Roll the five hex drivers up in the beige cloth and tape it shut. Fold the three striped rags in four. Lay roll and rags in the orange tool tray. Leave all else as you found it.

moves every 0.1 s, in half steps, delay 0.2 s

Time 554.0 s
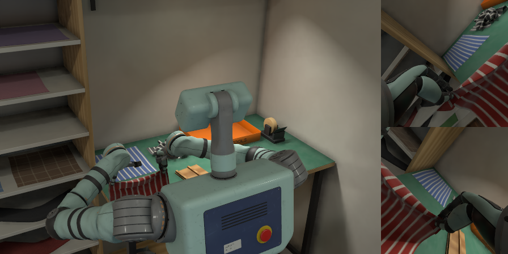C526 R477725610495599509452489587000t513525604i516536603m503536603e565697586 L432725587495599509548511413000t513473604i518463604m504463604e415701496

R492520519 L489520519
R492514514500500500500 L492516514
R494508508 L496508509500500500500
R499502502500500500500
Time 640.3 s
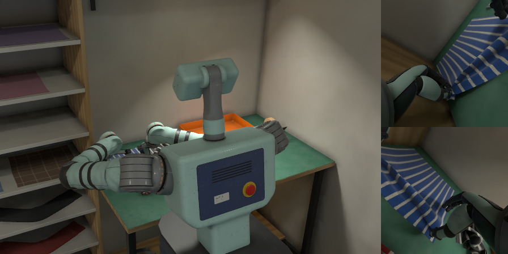C526 R457747664500600499455501589054t513506605i518573606m503572606e540705624 L414746640492600497552502414000t514465603i518454605m503457604e410695549

R502498501
R502498501
R501504498500498500500
R501508498
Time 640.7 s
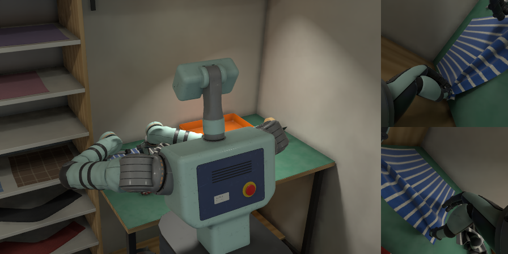C526 R457747664500600499455501589054t513506605i518573606m503572606e540705624 L414746640492600497552502414000t514465603i518454605m503457604e410695549

R501510498
R504510498
R504510498
R501508498
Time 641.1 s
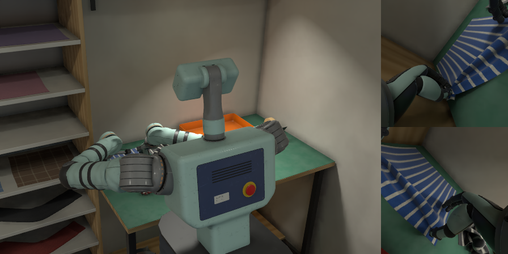C526 R457750665501600499454501589054t513506605i518573606m503572606e540706624 L414746640492600497552502414000t514465603i518454605m503457604e410695549

R501504498
hold
Rm500501500
hold
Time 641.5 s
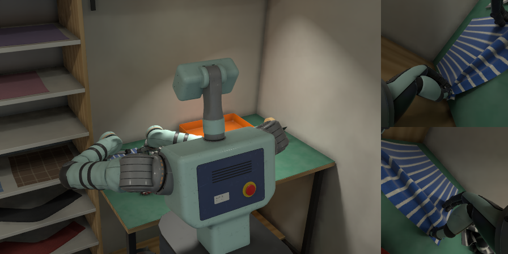C526 R457752665501600499454501589054t513506605i518573606m503572606e540706623 L414746640492600497552502414000t514465603i518454605m503457604e410695549

hold
R502500497m501501500
R502502497
R502504497
R501504498
hold
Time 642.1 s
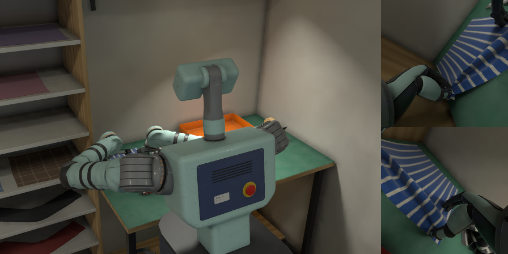C526 R457752664500600499454501589055t512506605i518573606m503573605e540706623 L415746640492600497552502414000t514465603i518454605m503457604e410695549

Ri500499499
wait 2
R502504497 L501496498
Rt500501500
Ri500500501
Ri500498501m500500501
Rt500505500i500494501m500495501
Ri500495500
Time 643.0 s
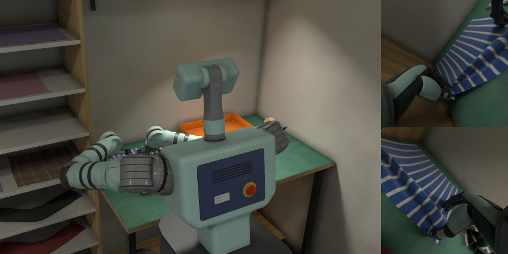C526 R457752664500600500455501589054t513506605i518572605m503573605e540706623 L415746640492600497552502414000t514465603i518454605m503457604e410695549

Ri500496500m500495500
Rt500504500m500495500
Rt500504500i500496500m500499500
hold
Rt500504500
Rt500504500m501500500
Rt500504500
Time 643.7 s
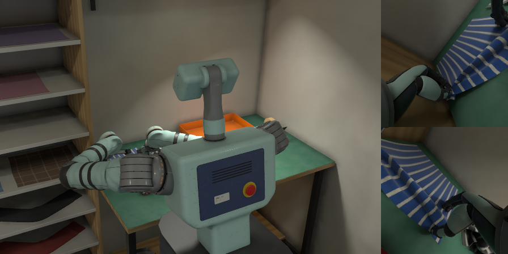C526 R457752664500600500455501589048t513511605i518571606m503572605e540706623 L415745640492600497552502414000t514465603i518454605m503457604e410695549

Rt500504500i500501500
hold
Rt500504500
Rt500500499
Rt500503500i500498500
Rt501508499i500495500m500497500
Rt501510499i500494500m500496500
Ri500493500
Rt500507499i500493499m500495500
Rt500505499i500492499m500495500
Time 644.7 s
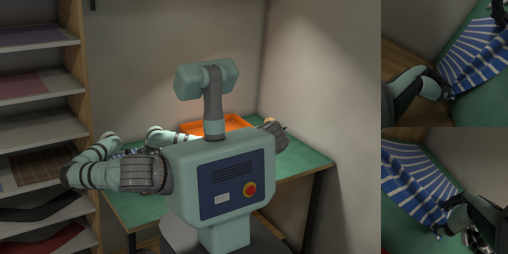C526 R457752665500600500455501589043t513515604i518571605m503572605e540706623 L415746640492600497552502414000t514465603i518454605m503457604e410695549

Rm500494500
Rt500503500i500494500
Rt500503500i500496500m500493500
R504506498t500503500i500497500m500492500
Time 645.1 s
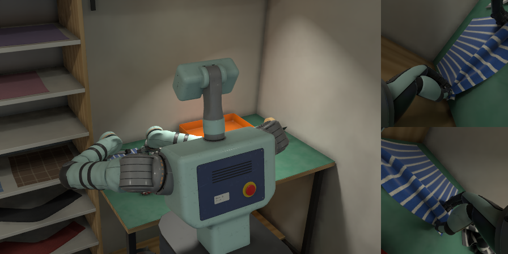C526 R457752665500600500454500589032t513523603i518564605m503571605e540706623 L414746640492600497552502414000t514465603i518454605m503457604e410695549

Rt500503500i500497500
Ri500497500m500491500
R503504495t500502500i500497500
Rt500502499i500496499
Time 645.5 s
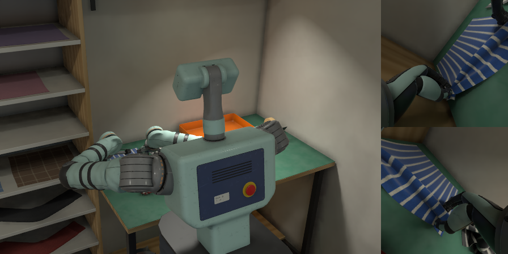C526 R456752665500600500454500589027t514526603i518561605m503570605e540706623 L414746640492600497552502414000t514465603i518454605m503457604e410695549

R503506495t500502499m501491499
Rm501490499
Ri500499500
hold
hold
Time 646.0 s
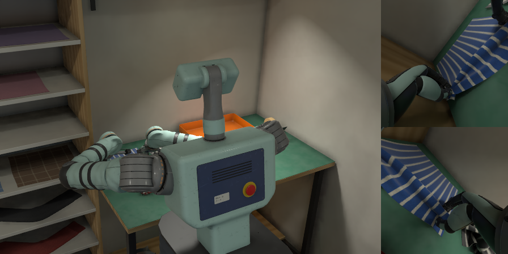C526 R456752665500600500454500589021t514529602i518557604m504569605e539706623 L414746640492600497552502414000t514465603i518454605m503457604e410695549

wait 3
R502500497498500499500t500502500i500498500m500490499
R503502495t500506498i500496499m500489499
R505504493497500500500t500507498i500495499m500491499
Rt500506498i500495499m500492499
R503502495t500504499
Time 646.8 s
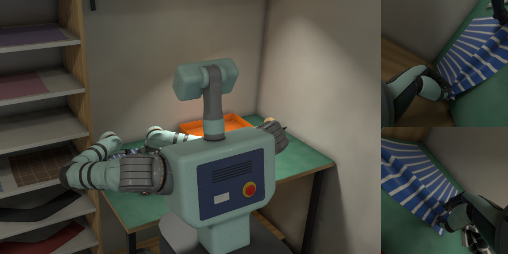C526 R456752665500600500454500589012t514533601i518553603m503564604e540706623 L414746640492600497552502414000t514465603i518454605m503457604e410695549

Rt500503500i500498500m500492499
R504500498i500498500
Rt500503500i500498500m500494500
R502498497t500503499i500497499m500495499
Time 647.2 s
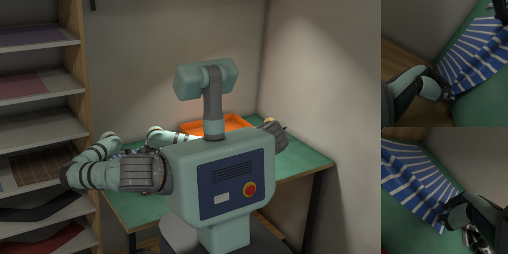C526 R457752665500600500454501589004t514537600i518550603m503558604e540706623 L414746640492600497552502414000t514465603i518454605m503457604e410695549

Rt500504499i500496499m500494499
hold
Rt500504499m500497500
Rt500505498i499495498m500498500
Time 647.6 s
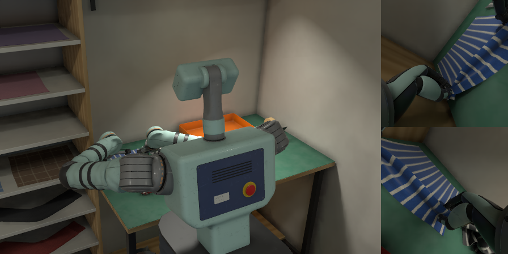C526 R457752664500600499454501589001t514538601i518550604m503552603e540706623 L414746640492600497552502414000t514465603i518454605m503457604e410695549

Rm500498500
Ri500494499
hold
Rt501506498
Ri500494498m500497500
Ri499493498
Rt500507497
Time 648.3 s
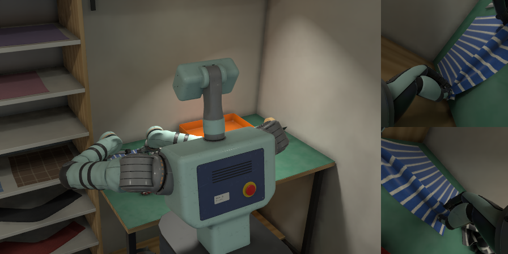C526 R457752664500600499454501589000t514538601i518549604m503551604e540706623 L414746640492600497552502414000t514465603i518454605m503457604e410695549

Rm500497499
R504496498t501508497
R504494498
R504490498i500492497 L503492500
R506486499500502500500m501497499 L504490498
R506484499 L504490498
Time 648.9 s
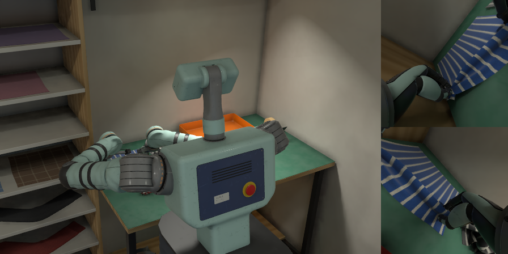C526 R457751664500600499454501589000t513538602i517550605m503550604e540706623 L414745640492600497552502414000t514465603i518454605m503457604e410694549

R504484498 L503490500
R506482499m500497499 L503490500
R506480499 L504488498502500501500
R506476499 L504484498
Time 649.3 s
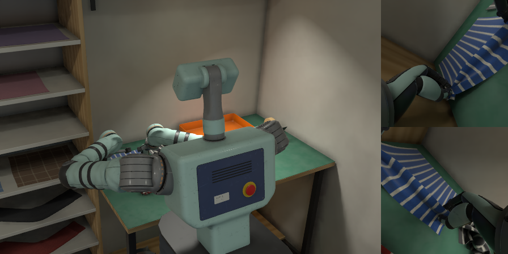C526 R457748664500600499455501589000t514538602i518549605m504550604e541706624 L415744641492600497552502414000t514465603i518454605m503457604e410694549

R507472497502500501500 L504480498502500501500
R507468497504500501500 L504476498
R507466497506500502500 L505474496502500501500
R507464497505498503500 L505472496504500501500
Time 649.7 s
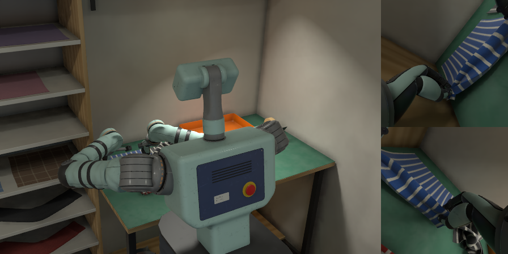C526 R458743664500600500455500589000t514538602i518549605m504550604e542705625 L415740640491600499552503414000t514465603i518454605m503457604e409693549

R507464497503498502500 L504472498504502501500
R507466497503500502500 L504474498
R507468497503500502500 L504474498502500501500
R507474497503498502500 L502480497504500501500
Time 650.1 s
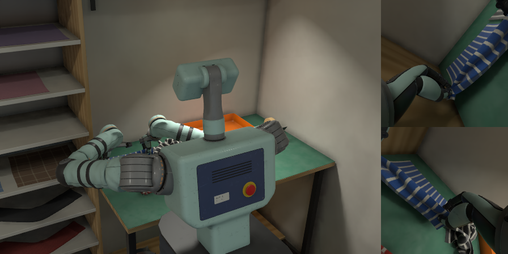C526 R459736664498600504454496589000t514538602i518549605m504550604e544705626 L416735640491600501551506414000t514465603i518454605m503457604e408691548

R504482498 L502486497
R502488497 L502490497
hold
hold
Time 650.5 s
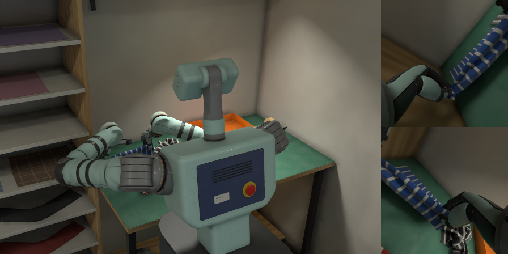C526 R460732664497600505454494588000t514538602i518549605m504550604e544705627 L416732640490599503551508414000t514465603i518454605m503457604e407690547

R503498500
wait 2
R503488500503500500500 L503488500
R504478498 L503478500502500501500
R504464498503500502500e500486510 L504466498503502502500
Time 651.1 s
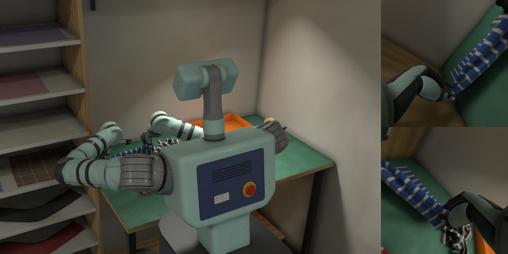C526 R460731664497600506454493588000t514538602i518549605m504550604e544704627 L416731640490599503551508414000t514465603i518454605m503457604e407690548

R504454498505500503500e502482511 L504454498503502502500
R506450499503498502500 L502446497504502501500
R506446499504498501500 L504444498504502501500
R505446496506500502500 L504446498503500502500
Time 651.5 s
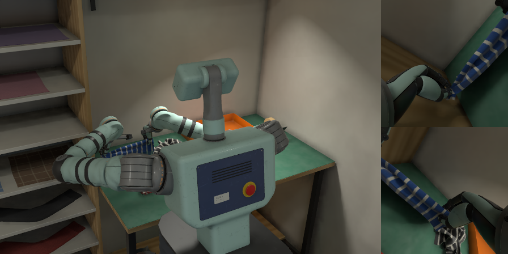C526 R460723664495600509453490588000t514538602i518549605m504550604e545701629 L416722640489599506549511414000t514465603i518454605m503457604e406686547

R505446496505498503500 L505446496504500501500
R508446496503498502500 L507446493504502501500
R513446492504500501500 L510448490504502501500
R515448486504500501500 L512448486504502498500
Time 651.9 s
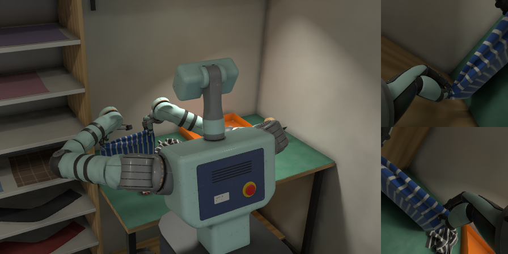C526 R461711664494599512452486587000t514538602i518549605m504550604e545698630 L417711640489599509549514414000t514465603i518454605m503457604e404682547

R516450484 L514448483504502498500e491472496
R517450483502500501500e501486508 L517450483504500498500
R520450482 L517452483504500498500
R522456479502500501500 L521456478
